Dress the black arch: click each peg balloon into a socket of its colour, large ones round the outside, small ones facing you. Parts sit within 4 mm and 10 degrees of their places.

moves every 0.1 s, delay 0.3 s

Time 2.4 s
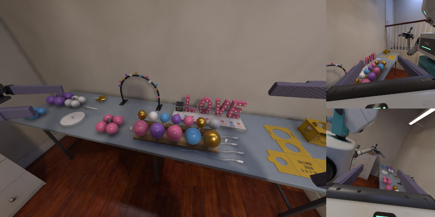C536 R543525278404507529526475593128e613594246 L422537315596509527528493404128e374574237 E493536

B500500565
B500500564
B500500558
B500500547
B500500533
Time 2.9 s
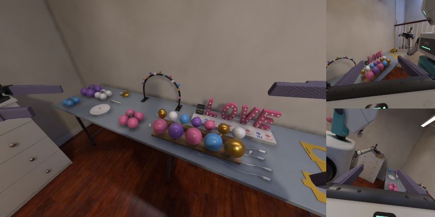C536 R543525278404507528526475593128e613594246 L422537315596509528528493404128e374574236 E493536

B500500517
L501500501 B503500504
R501500500 B512500499
R501500501 L501500502 B523500499
B535500500
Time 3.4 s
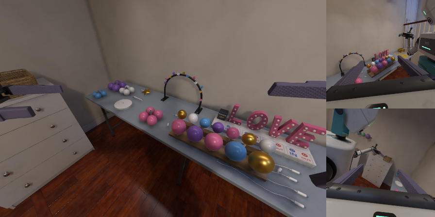C536 R543525278404507528526475593128e613594246 L422537315596509528528493404128e374574237 E493536

B545500500
B552500500
B558500500
B562500500
B563500500
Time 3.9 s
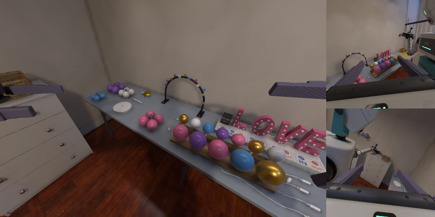C536 R544525278404507529526475593128e613594246 L422537315596509528528493404128e374574237 E493536

B563500500
L500500499 B560500499
B555500499
B548500500
B540500500
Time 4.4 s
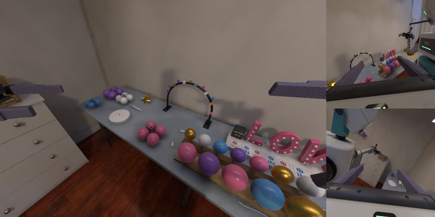C536 R543525278404507529526475593128e613594246 L422537315596509527528493404128e374574237 E493536

B530500500
B519500500
B508500500
B501500495
B499500486
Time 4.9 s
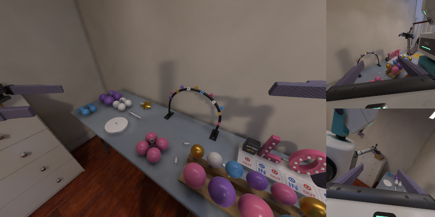C536 R543525278404507528526475593128e613594245 L422537315596509527528493404128e374574236 E493536

B500500475
B500500465
L501500501 B500500455
R501500499 B501500447
L501500501 B501500440
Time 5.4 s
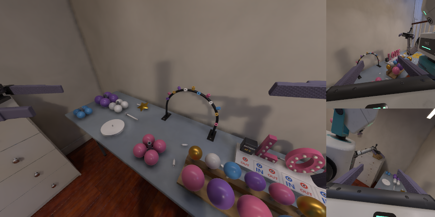C536 R544525278404507528526475593128e613594246 L422537315596509527528493404128e374574237 E493536

B500500434
B500500429
B500500425
B500500423
L501500500500500500500 B500500423
